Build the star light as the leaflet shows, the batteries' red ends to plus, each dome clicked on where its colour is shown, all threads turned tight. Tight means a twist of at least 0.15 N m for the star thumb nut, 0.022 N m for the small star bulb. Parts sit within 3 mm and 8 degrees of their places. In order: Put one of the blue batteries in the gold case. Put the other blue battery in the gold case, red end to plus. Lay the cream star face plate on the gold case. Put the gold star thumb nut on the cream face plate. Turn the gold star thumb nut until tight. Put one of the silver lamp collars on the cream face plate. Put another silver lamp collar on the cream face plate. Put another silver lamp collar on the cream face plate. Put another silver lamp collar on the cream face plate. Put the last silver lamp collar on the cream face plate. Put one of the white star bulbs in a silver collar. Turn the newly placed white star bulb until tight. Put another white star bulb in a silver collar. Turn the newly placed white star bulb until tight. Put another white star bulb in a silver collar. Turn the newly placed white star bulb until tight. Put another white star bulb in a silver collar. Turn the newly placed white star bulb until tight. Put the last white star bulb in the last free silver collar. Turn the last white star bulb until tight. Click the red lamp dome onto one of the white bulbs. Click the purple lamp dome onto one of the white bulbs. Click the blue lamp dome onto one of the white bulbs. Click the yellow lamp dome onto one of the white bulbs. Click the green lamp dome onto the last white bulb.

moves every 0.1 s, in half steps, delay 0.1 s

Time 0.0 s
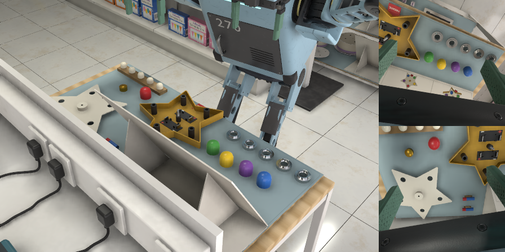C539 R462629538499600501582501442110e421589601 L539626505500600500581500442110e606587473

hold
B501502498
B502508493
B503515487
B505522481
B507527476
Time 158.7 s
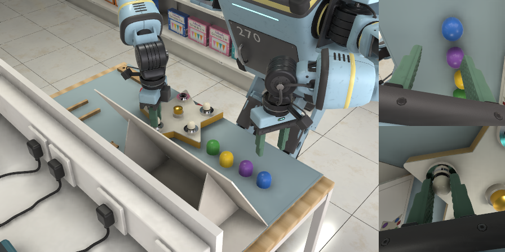C539 R468689491500600499544501590022e453599558 L545676446500600500407500463051e621619434

R500504502502570500500
R500504502502516500510
R500502502502454500507
R500498500500406500500
R498496500498384500500e487516507
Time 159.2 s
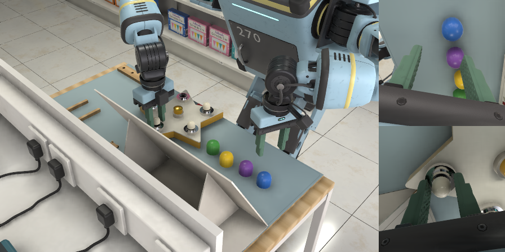C539 R469689491500600501559499581029e452600558 L545676446500600500407500463051e621619434

R500498500498382500500
R502500500498380500500
R500500500500380500500
R498500500498382500500
R500500500498382500500
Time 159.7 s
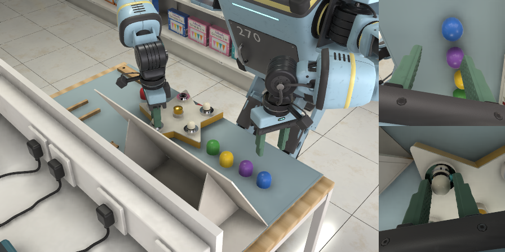C539 R468689491500600501454500589029e449605560 L545677446500600500407500463051e621618434

R500500500499380502500e494516501
R500500498499382502500
R500500500498382500500
R500500500500382500500e495514503
R500500500500380500500
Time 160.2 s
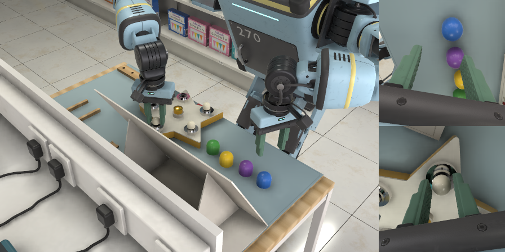C539 R468689491500600500400500498029e447610561 L545676446500600500407500463051e621619434

R500500500498380500500
R500500500498382500500e497508503
R500502502498382500500
R500500500498380500500
R500500500500380500500
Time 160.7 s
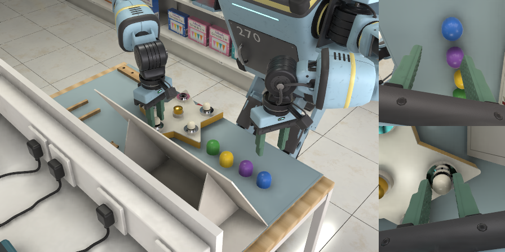C539 R468689491500600500458500409029e446613562 L545676446500600500407500463051e621618434

R500500500500380502500e498510500
R500500500499380502500
R500500500498380500500
R500500500500390500489e499504502
R500502500500432500500
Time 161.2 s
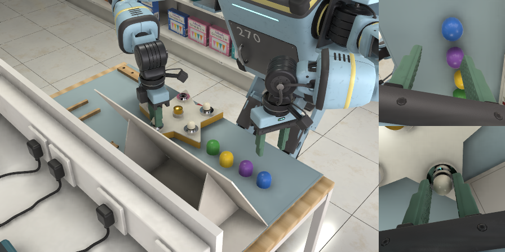C539 R469689491500600500562500422029e445616562 L545676446500600500407500463051e621619434

R500500500500474500500
R498500500
hold
hold
R498500500500550500500
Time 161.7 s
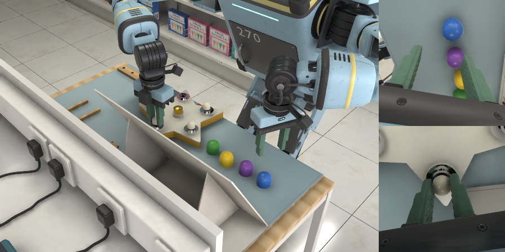C539 R469689491500600500577500437022e445616562 L545676446500600500407500463051e621619434

R498500500500600500500
R498500500502620500500
R498500500502620500500e503488497
R498500500502622500500
R498500500502622500500
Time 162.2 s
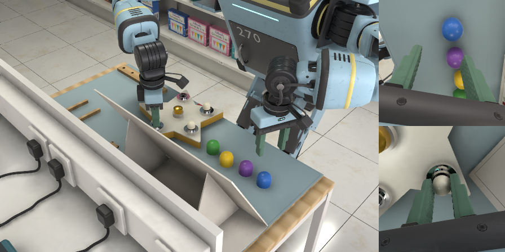C539 R469689491500600500497500400022e446615562 L545677446500600500407500463051e621619434

R499500502502622500500e505482497
R499500502502622500500
R499500502502620500500
R499500502502620500500
R499500502502620500500e505484497
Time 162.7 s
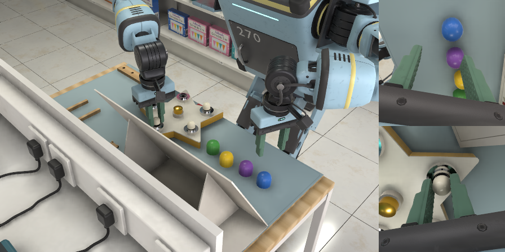C539 R469689491500600500405500469022e447611561 L545677446500600500407500463051e621619434

R499500502502620500500
R500500502502622500500
R500500502501622498500e509480494
R500500502501622498500
R500502502501620498500
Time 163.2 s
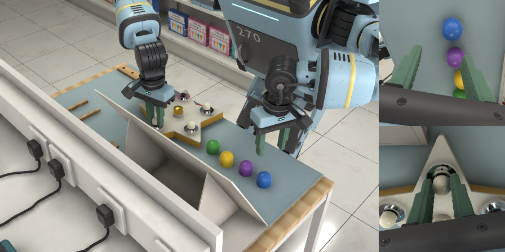C539 R468689491500600500431500572022e449606560 L545676446500600500407500463051e621618434

R500502502502618500500
R500502502502618500500e513478493
R500502502501618498500
R500502502501620498500
R500502502503620497500
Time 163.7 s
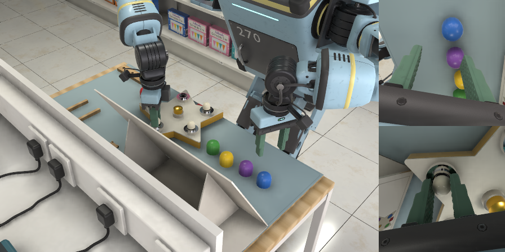C539 R468689491500600499534500594022e451601559 L545676446500600500407500463051e621619434

R500502502504610499500e518476490
R500502502502570500500
R500502502500518500510
R500500502500454500507
R500500500500406500500
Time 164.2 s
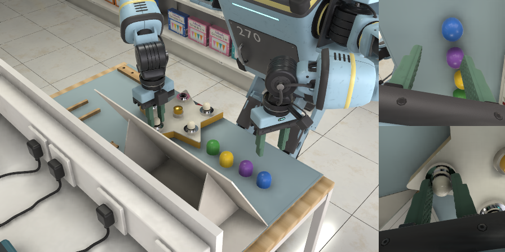C539 R469689491500600500573500568032e454597558 L545677446500600500407500463051e621618434

R500500498500386500500
R500500498499380502500
R500498498498380500500
R500500500498380500500e489518507
R498500500498380500500
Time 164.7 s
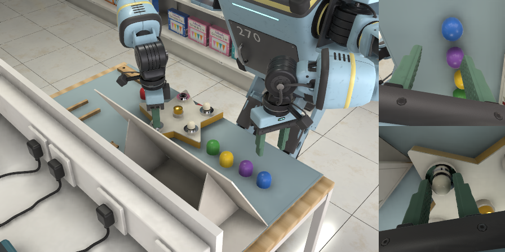C539 R468689491500600500475500597029e450604559 L545676446500600500407500463051e621618434

R500500500499382502500
R500500500499382502500
R500500500500382500500e496512501
R500500500500380500500
R500500500498380500500
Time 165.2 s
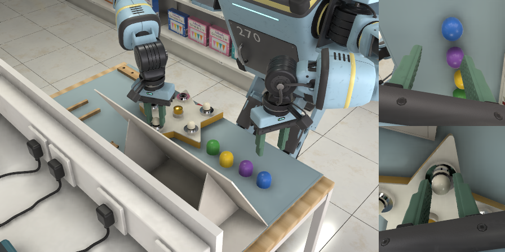C539 R468689491500600501400500510029e448609561 L545676446500600500407500463051e621618434

R500502500498380500500
R500500500498382500500
R500500500498382500500e497506503
R500500500498380500500
R500498500500380502500
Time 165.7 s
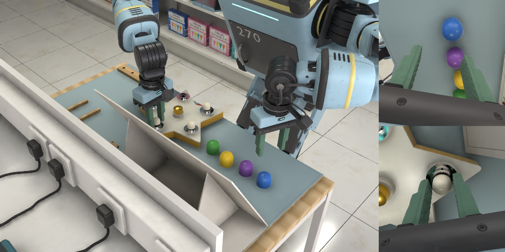C539 R469689491500600500447500415029e446613562 L545677446500600500407500463051e621619434

R500500500500382502500
R500500500498382500500
R500500500498380500500e497510503
R500500500500380500500
R500500500500390500489
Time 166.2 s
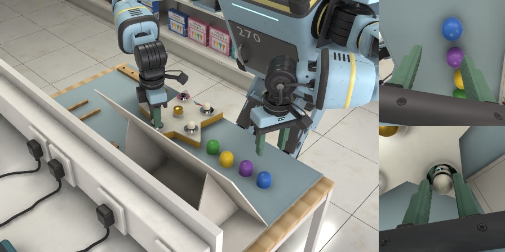C539 R468689491500600500553500415029e445616562 L545676446500600500407500463051e621618434

R500502500500430500500
hold
R498500500500496500500
hold
hold
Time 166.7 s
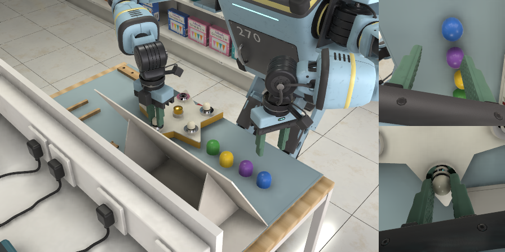C539 R469689491500600501577500436022e445617562 L545676446500600500407500463051e621618434

R498500500500550500500e502488500
R498500500500600500500
R498502500502618500500
R498502500502620500500
R498502500502620500500e505486495
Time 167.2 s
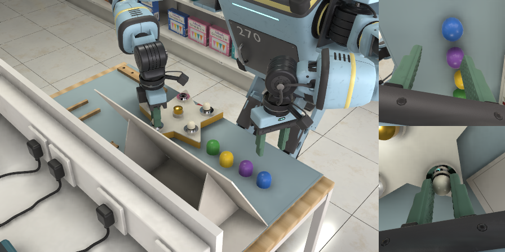C539 R469689491500600500508500400022e445615562 L545677446500600500407500463051e621618434

R498502500502620500500
R499502502502620500500
R499502502502620500500
R499502502502620500500e504484499
R499502502502620500500
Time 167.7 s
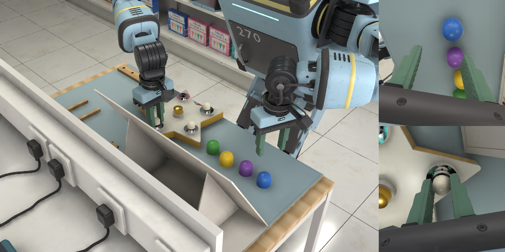C539 R469689491500600500414500449022e446612562 L545677446500600500407500463051e621619434

R499502502502620500500
R499502502504620499500e507482496
R500502502504622499500
R500502502502620500500
R500502502502620500500
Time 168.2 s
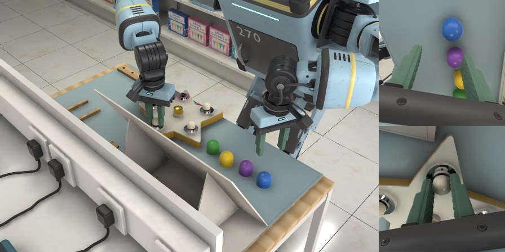C539 R468689491500600500411500546022e448608560 L545676446500600500407500463051e621618434

R500502502501618498500e509480494
R500502502501620498500
R500502502502620500500
R500502502502620500500
R500502502501618498500
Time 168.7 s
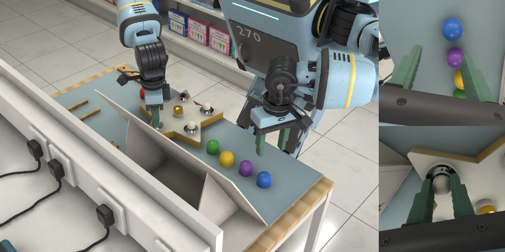C539 R468689491500600500502500600022e450603559 L545677446500600500407500463051e621618434

R500502502501618498500e518476488
R500502502502612500500
R500502502502570500500
R500502502502518500510
R500502502502458500507
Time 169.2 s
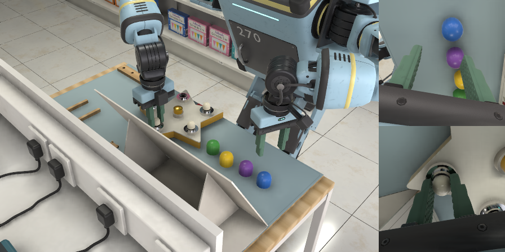C539 R468689491500600499577500564022e454598558 L545676446500600500407500463051e621618434

R500500500500412500500
R500498498498392500500
R500500500498390500500
R500500500500390500500
R500500500500390502500
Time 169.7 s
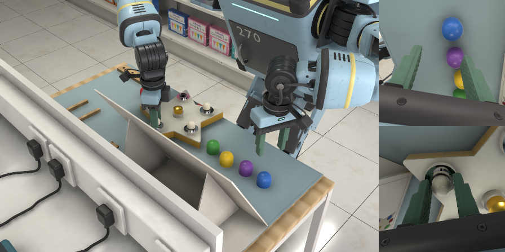C539 R469689491500600501493500600029e450604559 L545676446500600500407500463051e621618434

R500500498499388502500e493514504
R500500500498390500500
R500500500498390500500
R500500500498390500500
R500500500500390500500e496512501
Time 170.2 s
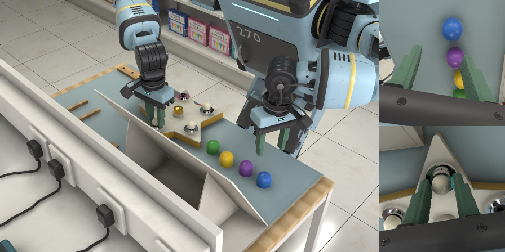C539 R469689491500600500411500546029e448609561 L545676446500600500407500463051e621618434

R500500500500388500500
R500500500498388500500
R500500500498390500500
R500500500498390500500e497508503
R500500500500390500500
